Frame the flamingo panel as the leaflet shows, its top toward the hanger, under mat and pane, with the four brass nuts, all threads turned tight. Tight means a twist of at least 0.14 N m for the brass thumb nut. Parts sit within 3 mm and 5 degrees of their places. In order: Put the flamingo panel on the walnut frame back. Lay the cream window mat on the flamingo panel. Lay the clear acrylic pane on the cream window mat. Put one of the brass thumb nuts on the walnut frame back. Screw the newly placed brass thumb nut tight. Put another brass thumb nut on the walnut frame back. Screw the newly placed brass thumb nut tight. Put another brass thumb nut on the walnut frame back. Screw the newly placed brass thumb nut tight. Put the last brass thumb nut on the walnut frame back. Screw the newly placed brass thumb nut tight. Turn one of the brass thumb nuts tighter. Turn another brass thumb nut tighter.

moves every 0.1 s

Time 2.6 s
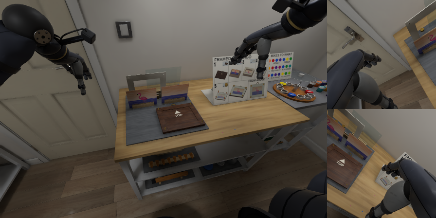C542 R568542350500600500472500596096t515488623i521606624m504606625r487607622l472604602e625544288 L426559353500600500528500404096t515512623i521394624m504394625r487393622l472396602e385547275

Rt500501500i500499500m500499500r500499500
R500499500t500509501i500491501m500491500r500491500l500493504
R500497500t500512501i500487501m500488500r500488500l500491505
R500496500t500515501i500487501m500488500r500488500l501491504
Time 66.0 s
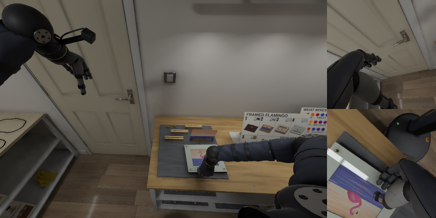C542 R563688334499577564501564423012t515533624i521561625m504557623r488562622l473564609e613583299 L426559353500600500528500404096t515512623i521394624m504394625r487393622l472396602e386547276

R503502500m500505502
R503502500m500507503
R504502499
Rm500508503
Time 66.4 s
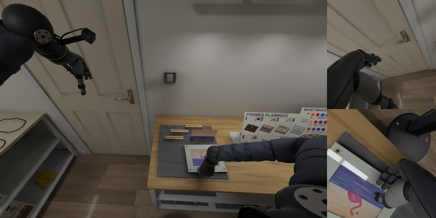C542 R564688333499577564501564423014t515532625i521561625m504561625r488562622l473564609e614583298 L426559353500600500528500404096t515512623i521394624m504394625r487393622l472396602e386547276

R503502499m500504501
Rm500499499
Rm500497499
hold
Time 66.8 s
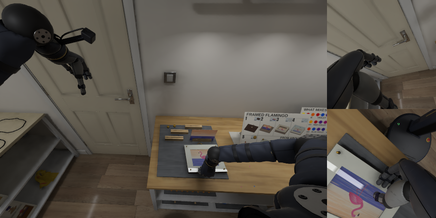C542 R564688333499577564501564423015t515532625i521561625m504563626r488562622l473564609e614583298 L426559353500600500528500404096t515512623i521394624m504394625r487393622l472396602e385547275

hold
R500494500496505500500
R499488501492512501500
R498484502489521502500e499492506
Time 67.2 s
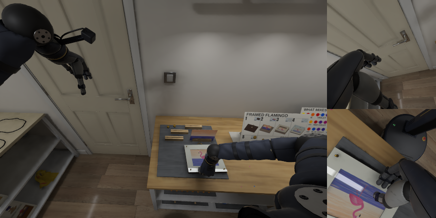C542 R564686333504580559494560420014t515532625i521561625m504562626r488562622l473564609e614582298 L426559353500600500528500404096t515512623i521394624m504394625r487393622l472396602e385547276

R499484501488528503500e499492506
R499485500488533504500
R499486500490536505500
R500487500492537505500
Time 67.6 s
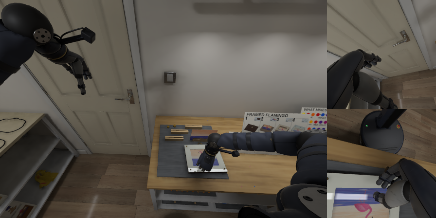C542 R564679332522590538453544424014t515532625i521561625m504562626r488562622l473564609e615579299 L426559353500600500528500404096t515512623i521394624m504394625r487393622l472396602e386547275

R502488499493537506500
R502489498494537507500
R502489499495537508500
R502488498496537508500
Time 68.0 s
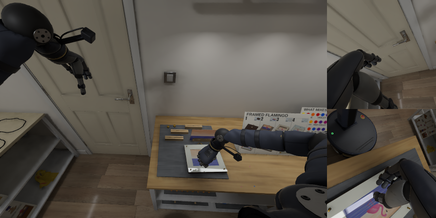C542 R565675331528595514415531458014t515532625i521561625m504562626r488562622l473564609e619576295 L426559353500600500528500404096t515512623i521394624m504394625r487393622l472396602e385547275

R503488498498537508500
R504488496499537510500
R505486495500536511500
R507485492501533512500
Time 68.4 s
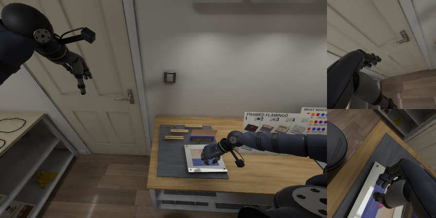C542 R567669329518598499402518510014t515532625i521561625m504562626r488562622l473564609e626568286 L426559353500600500528500404096t515512623i521394624m504394625r487393622l472396602e385547275

R507484491503529513500
R506486491503521511500
R504490493503513508500
R502495496502506504500
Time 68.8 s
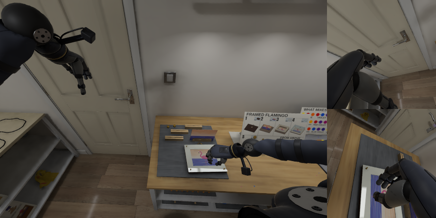C542 R568663325501600500409501542014t515532625i521561625m504562626r488562622l473564609e630559278 L426558353500600500528500404096t515512623i521394624m504394625r487393622l472396602e385547276

R501499499
hold
hold
hold
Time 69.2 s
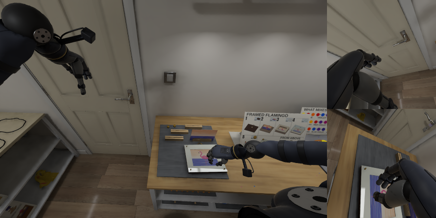C542 R569663325500600500410500544014t515532625i521561625m504562626r488562622l473564609e631559277 L426559353500600500528500404096t515512623i521394624m504394625r487393622l472396602e385547275

R501500499 L499500499 B500500502
R503500498500501500500 L497500498 B500500505
R504500497 L495500497500499500500 B500500510
R504499497500501500500 L492500496500498500500 B500500514
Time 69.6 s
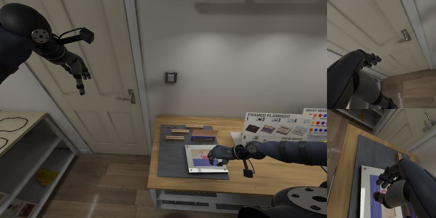C542 R570663324500600500410500544014t515532625i521561625m504562626r488562622l473564609e631558276 L425559353500600500529500404096t515512623i521394624m504394625r487393622l472396602e385547275

R505499496500502500500 L491500495500498500500 B500500517
R507500494500502500500 L492500495 B500500518
R510500493500503500500 L494500496500499500500 B500500520
R513500492500503500500 L496500497 B500500521
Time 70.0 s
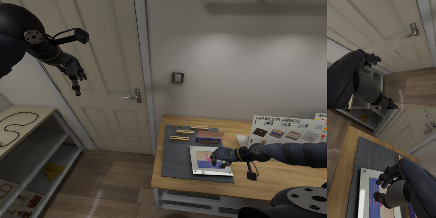C542 R573663322500600500412500547014t515532625i521561625m504562626r488562622l473564609e632556275 L422559351500600500531500405096t515512623i521394624m504394625r487393622l472396602e383547273

R514500491500504500500 L497500498500499500500 B500500522
R514499491500504500500 B500500521
R513500490500504500500e503493490 B500500520
R514500490500504500500e503495489 L501500500 B500500517
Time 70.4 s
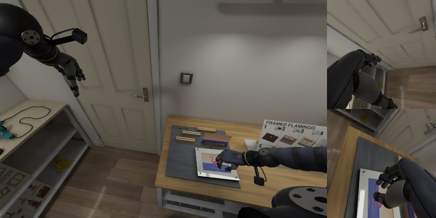C542 R579663318500600500415500552014t515532625i521561625m504562626r488562622l473564609e633552271 L421558351500600500532500405096t515512623i521394624m504394625r487393622l472396602e383547272

R513500489500503500500e503497488 L504499501 B500500515
R512500490500503500500e503498488 L506499503500501500500 B500500512
R510500492500503500500e503498488 L507500504500502500500 B500500508
R508500494500502500500 L507501504 B501500504
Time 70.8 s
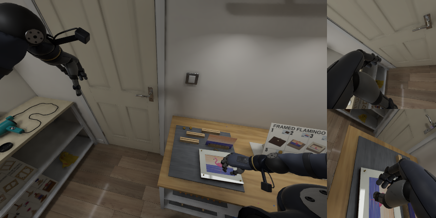C542 R584663314500600500418500557014t515532625i521561625m504562626r488562622l473564609e634551266 L423559352500600500530500405096t515512623i521394624m504394625r487393622l472396602e384547274

R506501495500502500500 L508501505500502500500
R505501496 L507500505
R503500497500501500500 L504500503
R502499498 L502499500
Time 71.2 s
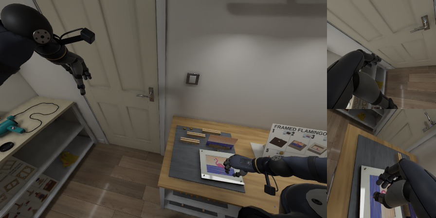C542 R586663312500600500419500558014t515532625i521561625m504562626r488562622l473564609e634551263 L426559353500600500529500404096t515512623i521394624m504394625r487393622l472396602e385547275

L501499499
hold
R500500500 L501500501
L500500501
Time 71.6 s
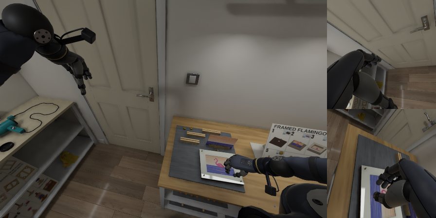C542 R587663312500600500419500558014t515532625i521561625m504562626r488562622l473564609e634551263 L426559353500600500529500404096t515512623i521394624m504394625r487393622l472396602e386547276

hold
L500500500
Rt500498500i500503501
Rt499488502i501514503m500508502r500495497l500498500
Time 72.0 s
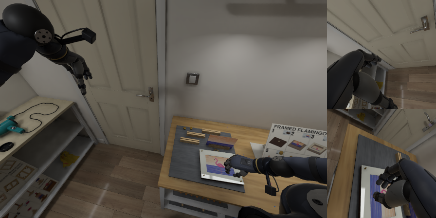C542 R587663312500600500419500558015t515532625i521562626m504562626r488562622l473564609e634551263 L426559354500600500529500404096t515512623i521394624m504394625r487393622l472396602e386547276

Rt499473502i502526503m500523503r501481482l504486493
Rt500464499i502536498m501534501r502477462l507477478
Rt501468496i502527496m502533498r505487454l506478460
Ri501517496m502522497r501498467l504490463
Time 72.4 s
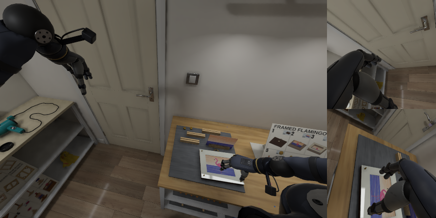C542 R587663312500600500419500558086t515496625i523599626m505595628r491538583l479539584e634551262 L426559354500600500529500404096t515512623i521394624m504394625r487393622l472396602e386547276

Rm501511498r499502488
Rr499500498
Rr499500498l500500498
Rr500500498l500500498
Rr500500498
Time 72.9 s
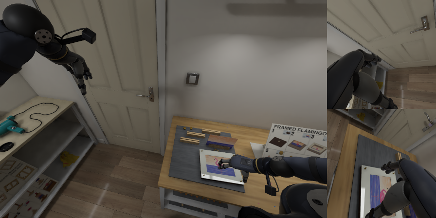C542 R587663312500600500419500558096t515488623i524606624m506606626r490540568l479538561e634551262 L426559354500600500529500404096t515512623i521394624m504394625r487393622l472396602e386547276

Rr500500498
Rl500501499
Rr500501499
R500496503t500513501i500489501m500492499l500501499
R501490508t500517501i500485501m500488499
R504485519t500515501i500487500m500488500
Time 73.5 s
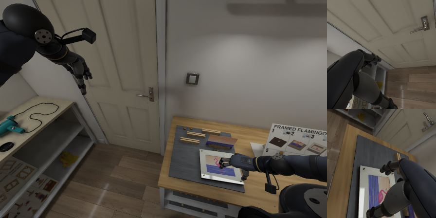C542 R587661314500600501419500558083t515499624i524595626m506599625r490540566l479539560e634549263 L426559354500600500529500404096t515512623i521394624m504394625r487393622l472396602e386547276

R508482533500499500500t500513500i500489500m500487501
R510480545499498500500t500514500i500488500m500487500
R511479551t500512500i500488500m500488500 L500500500
R512480554500499500500t500511500i500488500m500488500
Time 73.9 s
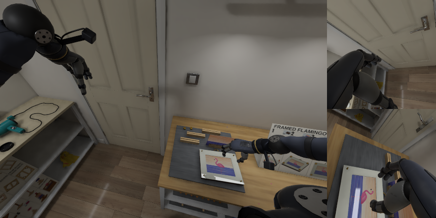C542 R591653331500600500418500557051t515515624i524580625m506583625r490540566l479539560e633549268 L426559353500600500529500404096t515512623i521394624m504394625r487393622l472396602e386547276

R512479554t500509500i500489500m500488500
R511479554500498500500t500502500i500495500m500493500
R511481554t500502500i500497500m500495500
R512483555501498500500m500499500
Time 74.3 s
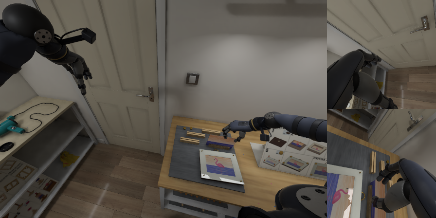C542 R596644355500600499416500555035t515522624i524571625m506572625r490540566l479539560e630557278 L426559353500600500529500404096t515512623i521394624m504394625r487393622l472396602e386547276

R512485556t500509498i499494499m500496499r500500498l500500498
R511489553500499500500t500502500i500499500m500499500r500500499l501500500e480520537
R511494549500499499500t500508499i500496499m500495499r500500499l500500499
R509498540501499499500t500497501i501502501m500500501r500500501l500500501
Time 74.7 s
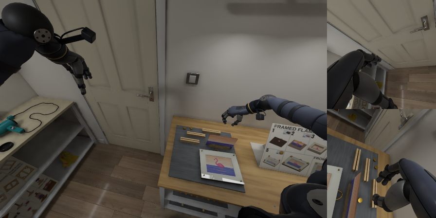C542 R601639378499600500415500553026t515527624i523567625m506568625r490540565l479539559e622566294 L426558353500600500529500404096t515512623i521394624m504394625r487393622l472396602e386547276

R505504525i500502500m500501500
R503504512
R502501504i500501500
hold
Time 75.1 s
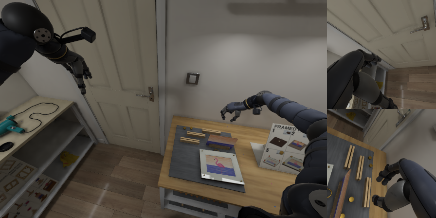C542 R602640385500600500415500553030t515524624i524569625m506569625r490540566l478539560e616569301 L426558353500600500529500404096t515512623i521394624m504394625r487393622l472396602e386547276

hold
hold
R500502500 L500502501
R500507500e499506501 L500506500e500505500
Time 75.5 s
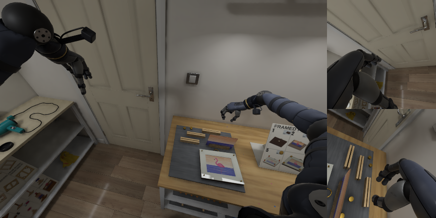C542 R602640385500600500415500553030t515524624i524569625m506569625r490540566l478539560e616569301 L426559353500600500529500404096t515512623i521394624m504394625r487393622l472396602e386547276

R500513500e499513501 L500513499e500513500
R500519499e500518500 L499519500e500519499
R499524500e499522501 L500524500e499522499
R500523500e499522501 L500523500e499521499
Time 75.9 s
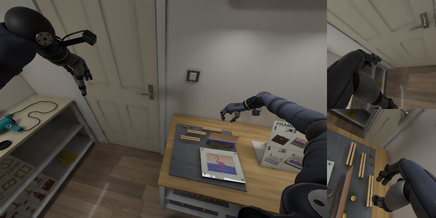C542 R602642385500600500415500553030t515524624i524569625m506569625r490540566l478539560e616570301 L426560353500600500529500404096t515512623i521394624m504394625r487393622l472396602e385548276

R500519500e499519501 L500519500e500518500
R500516500e500516501 L500516500e500516500
R499518499e500517501 L500517499e500517500
R500516499e501518501 L500516499e501517500
